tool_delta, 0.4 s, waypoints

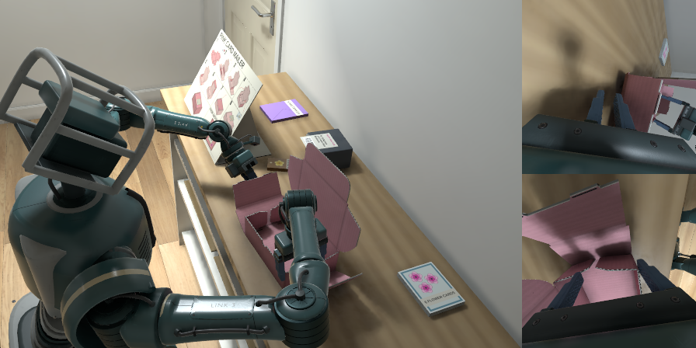R 129 921 821, 10 99 6, -89 12 -44, 96. L 31 951 1122, 57 66 -49, 30 -72 -62, 19. Base. Camera 989, 2 62 79, 100 -4 0

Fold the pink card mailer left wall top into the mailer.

R501500506497500500501 L502519502503487498527 B500500500
